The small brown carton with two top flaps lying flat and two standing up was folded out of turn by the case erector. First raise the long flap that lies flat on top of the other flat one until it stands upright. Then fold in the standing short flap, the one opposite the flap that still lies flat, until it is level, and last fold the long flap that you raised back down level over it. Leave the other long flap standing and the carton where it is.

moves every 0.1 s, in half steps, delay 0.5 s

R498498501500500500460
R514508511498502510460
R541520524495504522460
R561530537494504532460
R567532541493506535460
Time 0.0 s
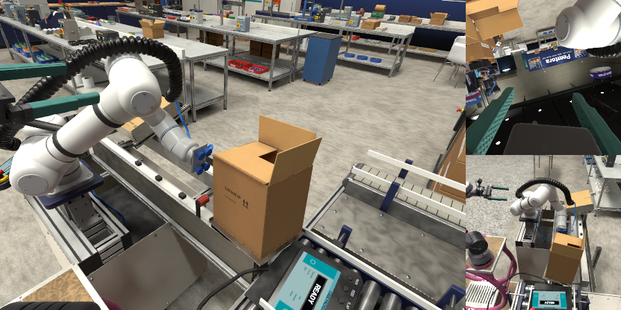C533 R438540360556512582424467556080e432533216

R568534542494508537460
R566534543494510537500
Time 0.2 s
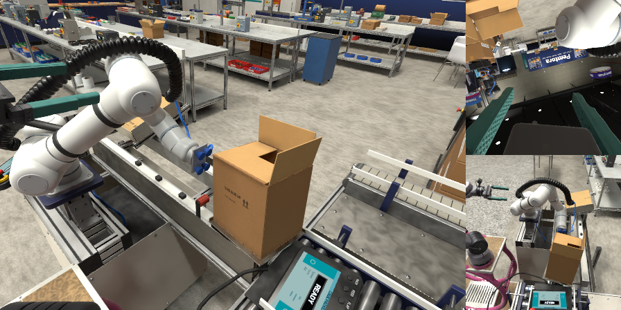C533 R438540360556512582424467556080e432533216

R566536543493512535500
R564536544492512533500
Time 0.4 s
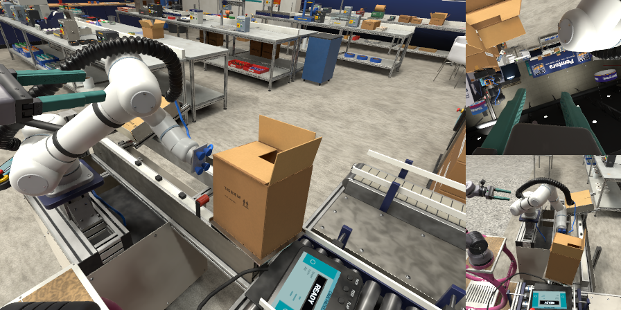C533 R445543364555521581430459559040e435530220

R564538544490514534500e525462564
R563536542492514533500
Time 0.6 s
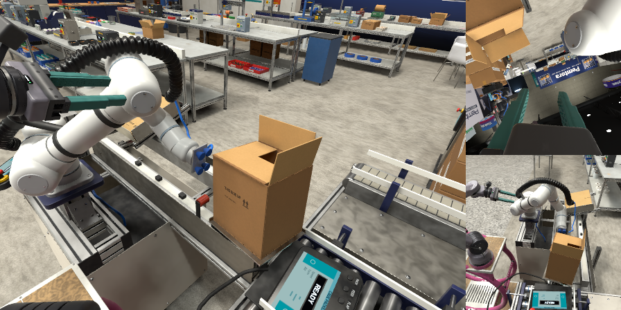C533 R452547369554531579438452561011e437526224

R563538542492516533500
R561538543492518533500
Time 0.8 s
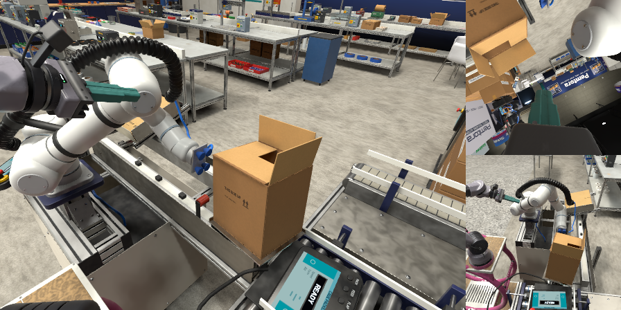C533 R460551373552539575447446565000e439522229

R562538545489518532500
R562538545490518529500
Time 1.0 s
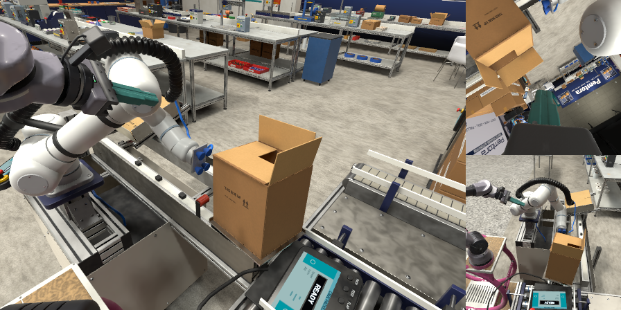C533 R467555378550548572457442569000e441518236

R561538543490520529500
R561540543490522529500
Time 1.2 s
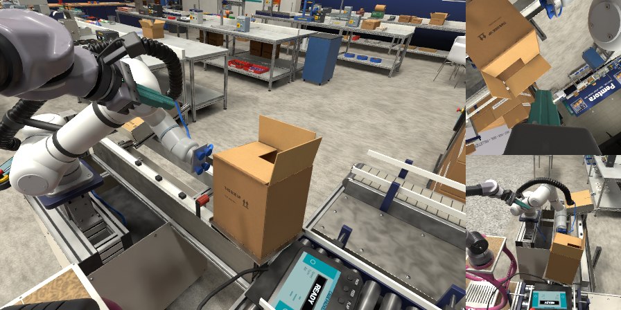C533 R473559382548556567468440573000e443515243

R561540543489524528500
R561542543488524526500
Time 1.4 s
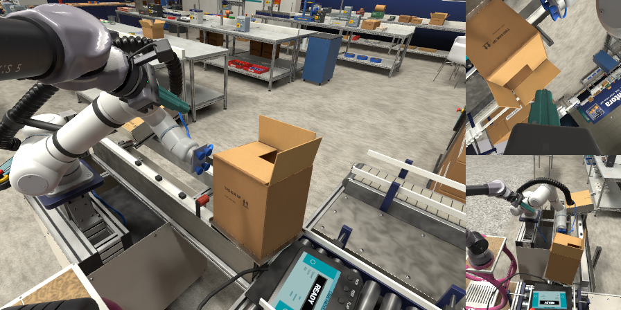C533 R480563387545564562480439577000e445511251

R560542544487524524500
R561542542487526524500
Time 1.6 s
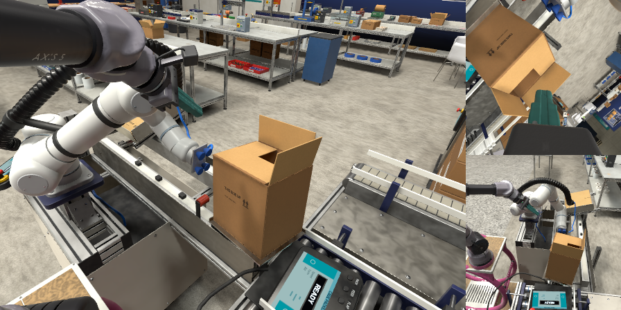C533 R485566390543569558489440579000e445509256

R559542542485526523500
R561544543486528520500
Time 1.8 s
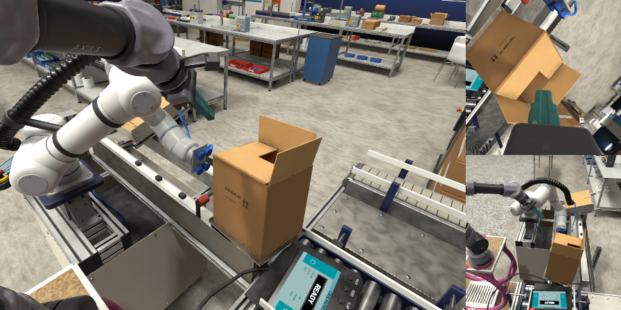C533 R493571396539577550505444583000e446506271

R559544542485528519500
R560546540485530519500
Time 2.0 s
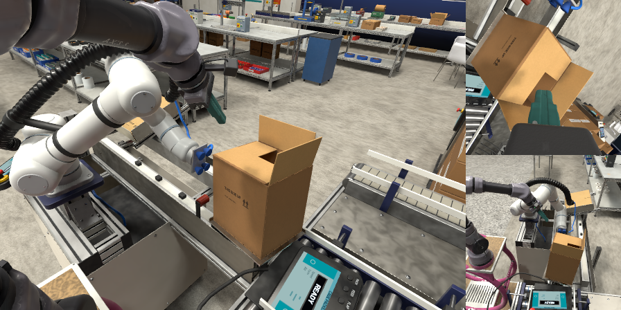C533 R500576400535583543517449584000e444504284

R558548541485530519500
R558550541484530517500e522558641
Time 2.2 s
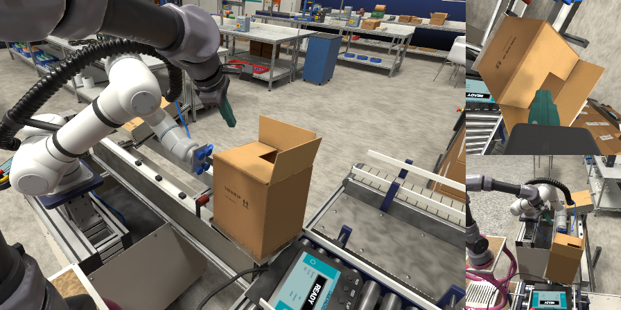C533 R505579404533587538527453584000e442504291

R557550539483530515500e532566633
R556552537482530513500e542574622
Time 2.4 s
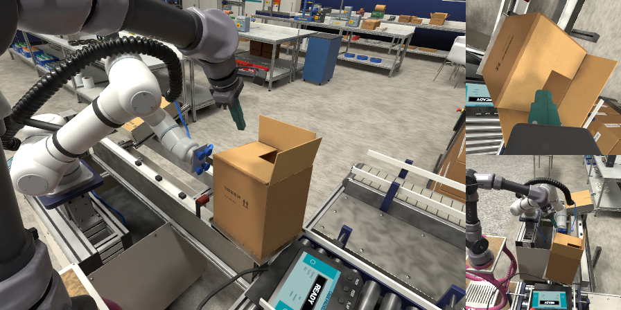C533 R513585409529592528541462583000e439506315

R552552533483528511500e549576605
R545550529485526510500
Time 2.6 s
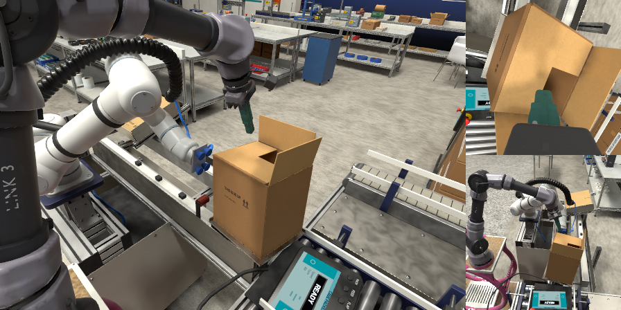C533 R517589412526594521549468581000e439508322

R530536521488518508500
R515516508495510503500
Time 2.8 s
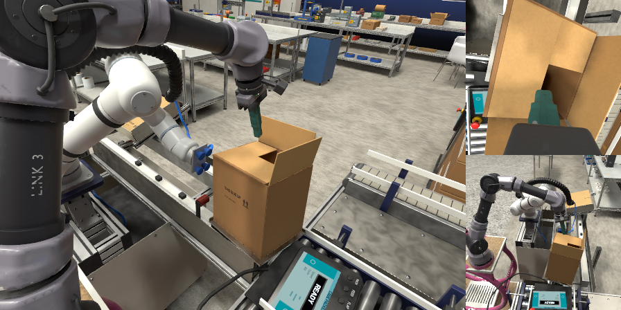C533 R525596418521597511562479576000e443518344

hold
hold
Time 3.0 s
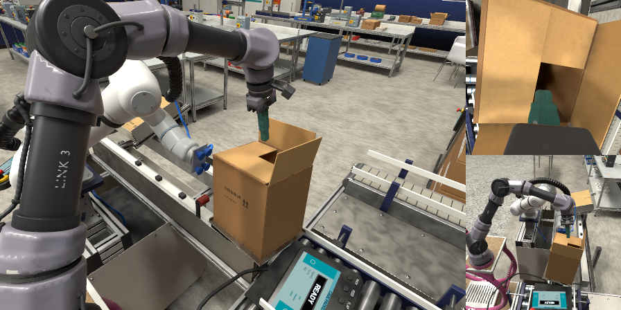C533 R529600420518598504568484571000e446522350

hold
hold
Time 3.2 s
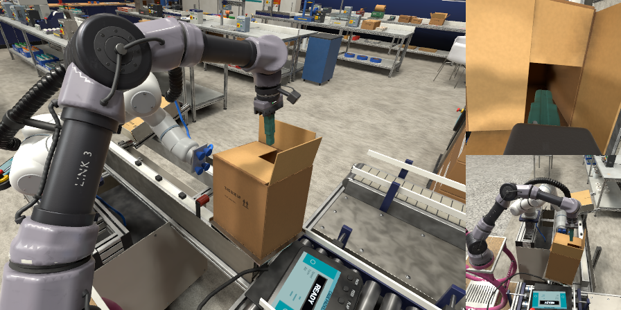C533 R534605423514599497575491566000e451529359

hold
R495494498
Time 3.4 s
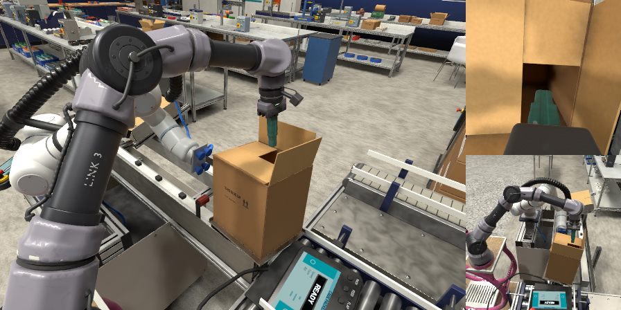C533 R535607424514599496577492564000e454533363

hold
R496494497
hold
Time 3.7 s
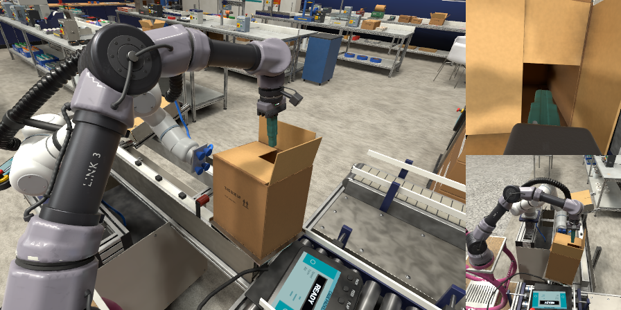C533 R535607424514599496577492564000e454533363

hold
R496526495494500510500
R493554495485502519500
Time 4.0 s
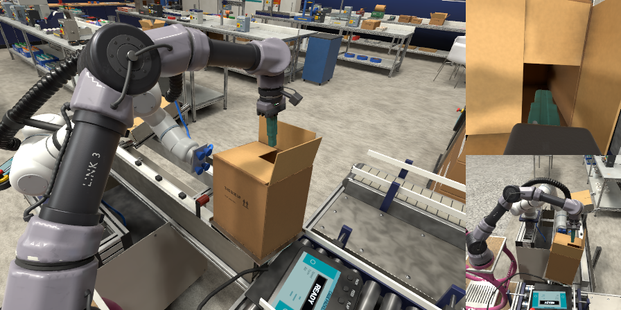C533 R535606424514599496576492564000e454533363

R492572488480504523500
R488570484480504523500
R484566477482504522500e534548532
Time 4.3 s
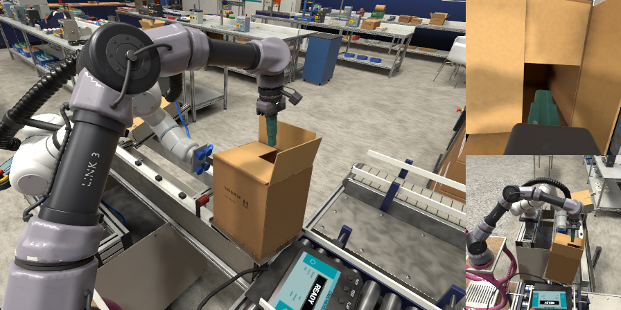C533 R535606424514599496577492564000e453532363

R481562476482502522500e528544529
R481552476485502519500
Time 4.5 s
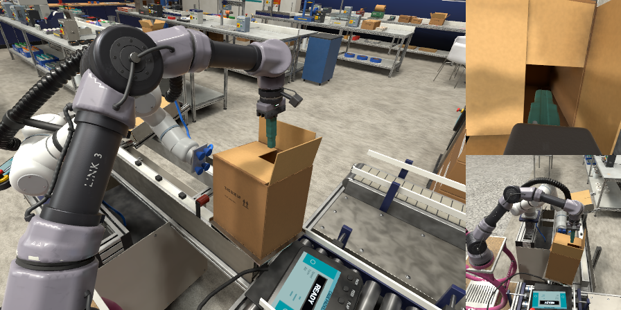C533 R534611423508599491577500564000e457536365

R484540477487502515500
R487510486494502510500
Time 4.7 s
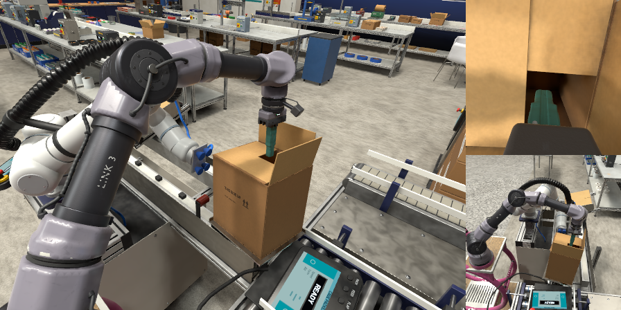C533 R533619422499599484578511562000e461541369

R492482497
R496464502
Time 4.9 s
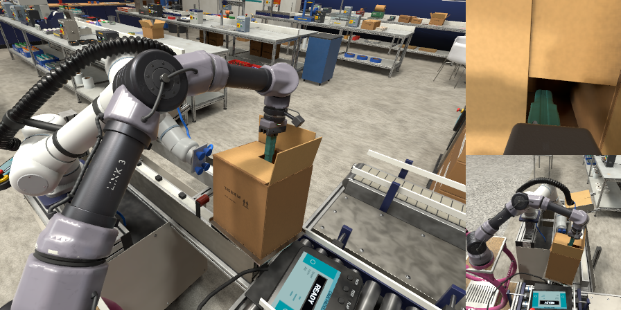C533 R532624420493598479577518561000e463544371

R497462504501500497500
R500460504503500496500
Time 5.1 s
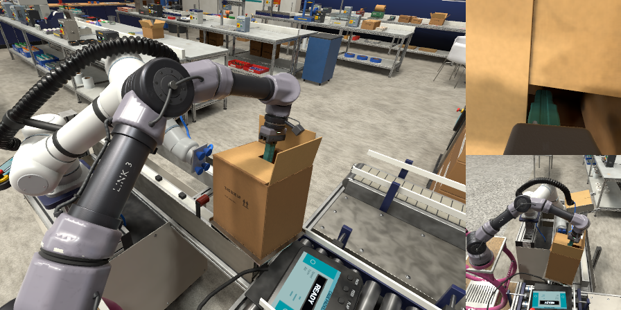C533 R530630418487596474576526559000e465548373

R498456505505500496500
R497450504507498492500
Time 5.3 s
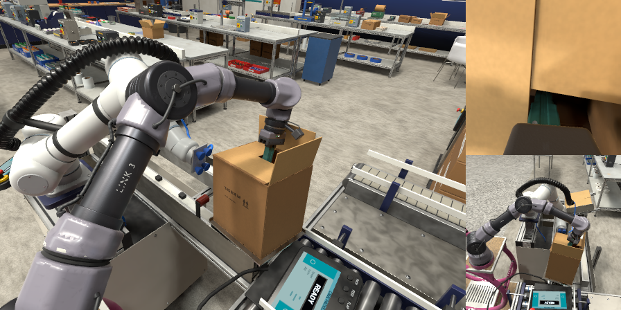C533 R529629417484595472576530558000e467549373

R493444504511496486500e463462480
R487436500515496481500e445446469
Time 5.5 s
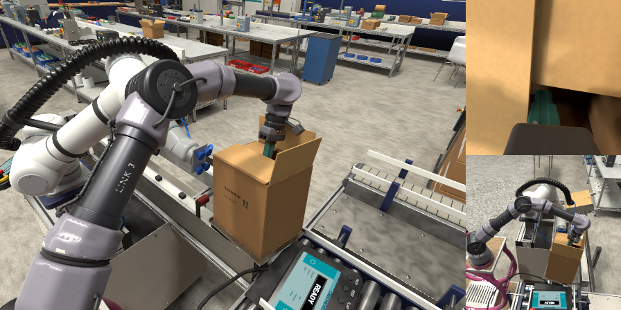C533 R529627418484595472576530558000e467548373

R481432498520496477500
R478432491523496473500
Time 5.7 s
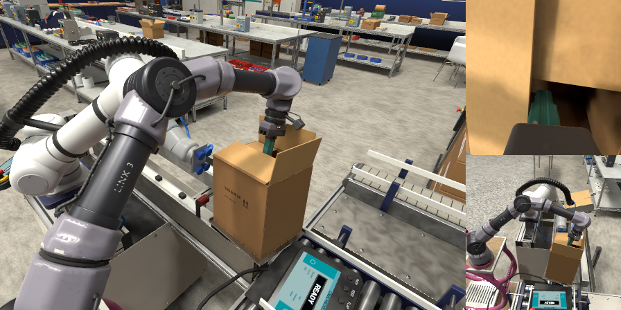C533 R529622418486595474576527559000e466546371

R473436486523496471500
R466444481523496471500
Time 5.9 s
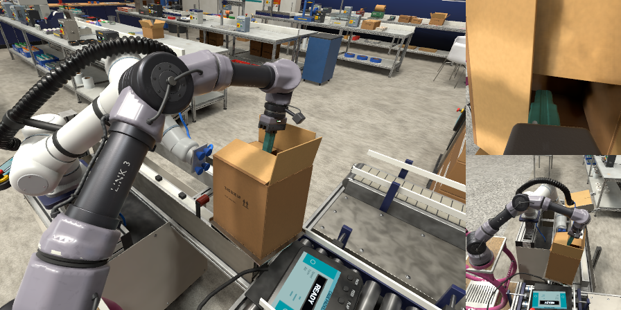C533 R529618419489596476576524560000e465544370

R462450477523496471500
R459458471523496471500
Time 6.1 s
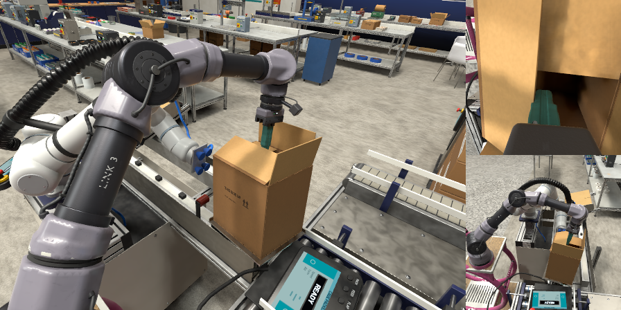C533 R527610419498599484577512563000e457535365

R457464468523496471500
R457474468523496473500e453452391
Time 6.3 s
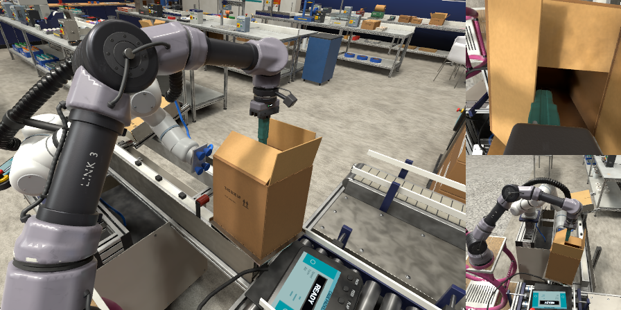C533 R526605418506599490577502564000e453531361

R461482470520496477500
R473490482511498486500
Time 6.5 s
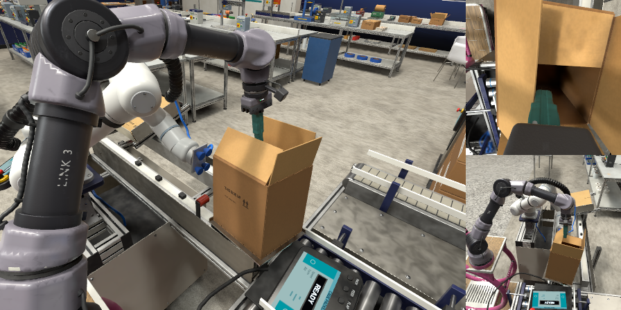C533 R521598416519598500575485565000e441520348

hold
hold
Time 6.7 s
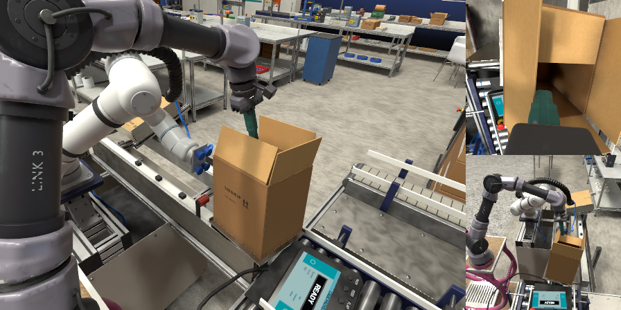C533 R518596413527596507573475564000e438516342

R499498498500500500500
hold
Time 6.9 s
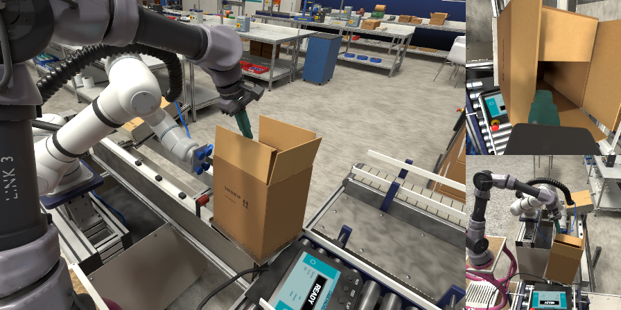C533 R514593410535592515569464563000e433511330

hold
hold
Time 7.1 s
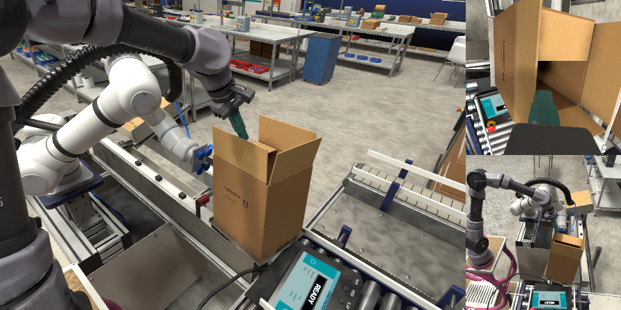C533 R512593409539590518567459562000e431508323

hold
R497500499
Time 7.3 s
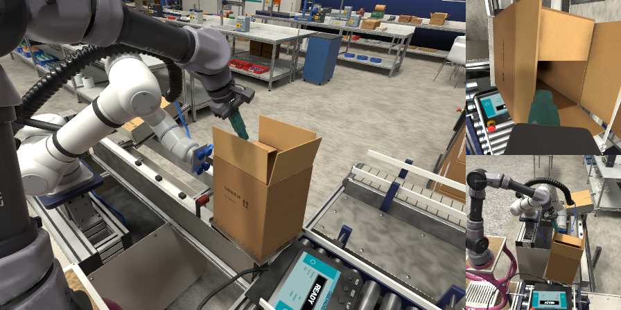C533 R512593409539590518567459562000e431508323

hold
hold
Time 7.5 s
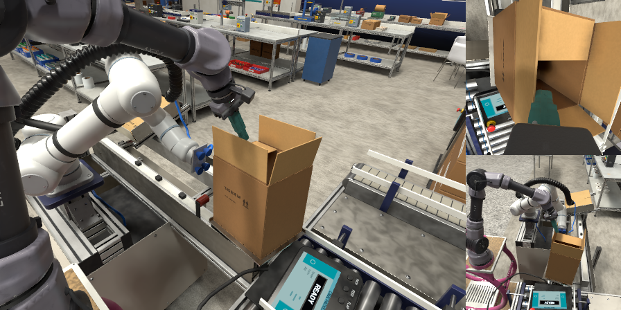C533 R512593409539590518567459562000e431508322

hold
R536496514502498499500
R570494528504498500500
R593498539
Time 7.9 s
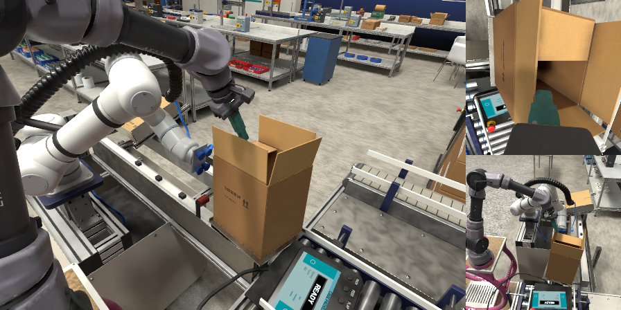C533 R512593409539590518567459562000e431508322

R589500545504498500500
R587506555504498500500
R582510562507498501500e550544580
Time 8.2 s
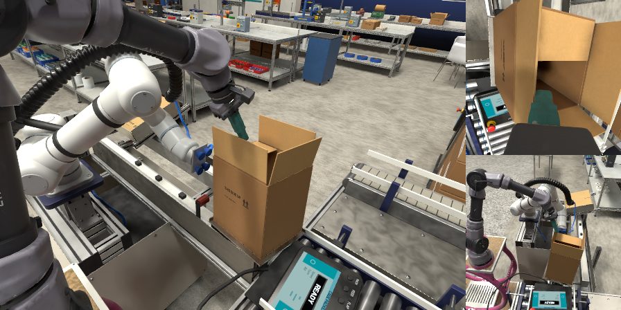C533 R512593409539590518567459562000e431508323

R577516560
R569518551504496500500
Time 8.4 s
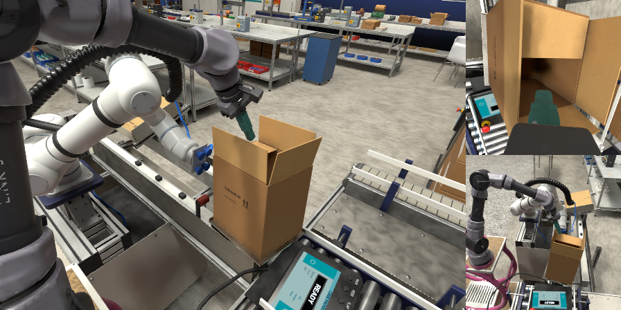C533 R521593412539590520566458562000e435512332

R564512531506496499500
R556506510
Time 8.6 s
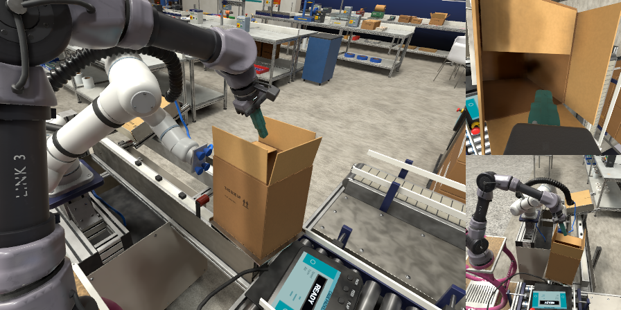C533 R531593417538590521566457562000e440515340

R541496493506498499500
R530490483506498499500
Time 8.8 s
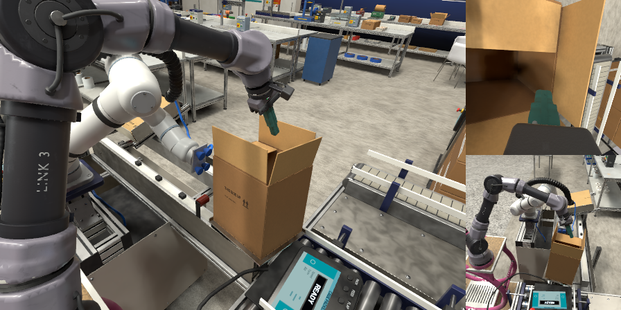C533 R537594422538590522566457561000e442518344

R520474472506498499500
R515466466504498500500
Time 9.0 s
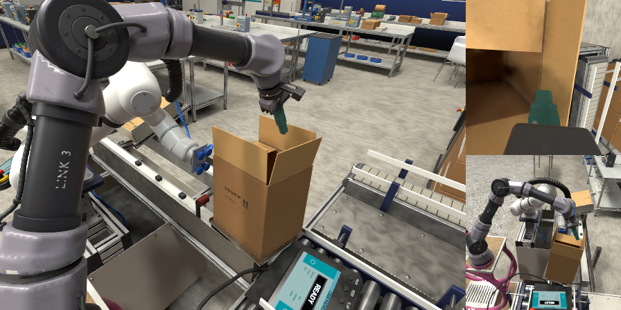C533 R547597429537590524566456562000e451524352

R511452459504498500500
R514442451504498500500
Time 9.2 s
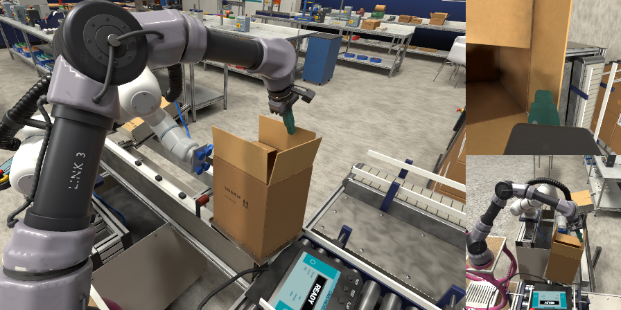C533 R551597429537589525565455561000e453525353

R516446438504498500500e503476456
R522460427503498501500e502476454
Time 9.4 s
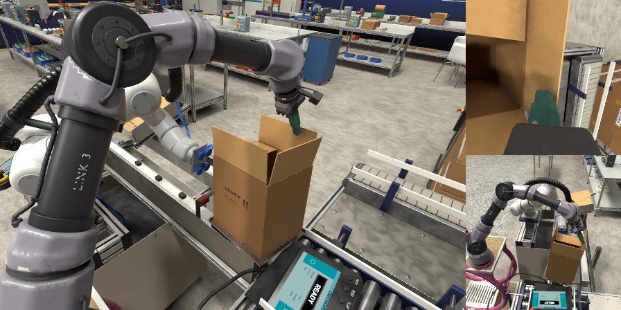C533 R555596427537589528565454561000e456523350

R519486426503498501500e505478455
R515510430504498500500e506480457
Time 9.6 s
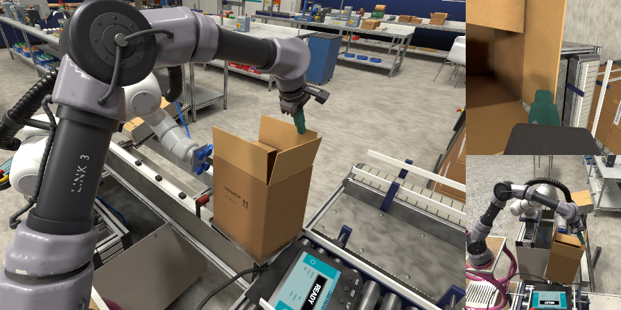C533 R556594425537588529564453561000e456522348

R509534446504498500500
R503544465505498502500
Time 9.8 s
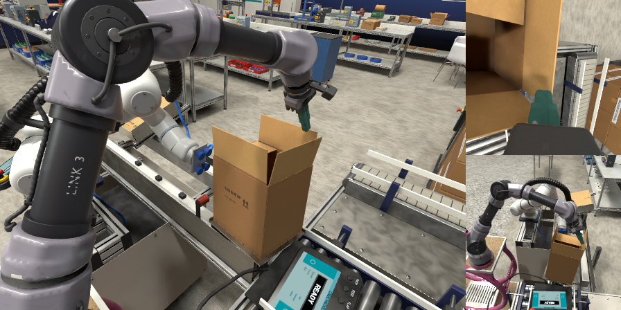C533 R558588420537588531564452560000e457520344

R493548490
R485540505503498501500
